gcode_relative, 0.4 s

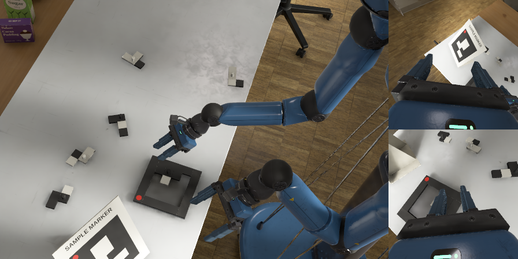R 596 -197 93, 73 21 -65, 27 -96 0, 35. L 512 163 389, 74 20 -64, 26 -97 0, 94. Base. Camera 674 671 1662, -11 -51 -85, -99 8 8

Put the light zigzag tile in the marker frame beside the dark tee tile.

T1 G91 G1 X68.8 Y-58.3 Z22.1 A0.7 B-2.4 C2.6 S39.8
T2 G91 G1 X0.3 Y0.0 Z-0.3
